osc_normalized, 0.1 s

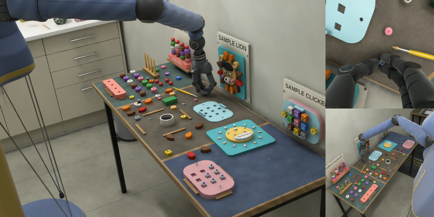R 821 -575 829, 10 -4 -99, -10 99 -5, 2, tips 0 -13 176, 15 12 179, -15 11 178. Base. Camera -620 -1880 1735, 59 67 -45, 71 -70 -11

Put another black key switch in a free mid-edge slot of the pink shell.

[-0.019, 0.001, 0.064, 0.000, 0.000, 0.000, 1.00, 0.000, 0.000, 0.000, 0.000, 0.000, 0.000, 0.000, 0.000, 0.000, 0.000, 0.000, 0.000]
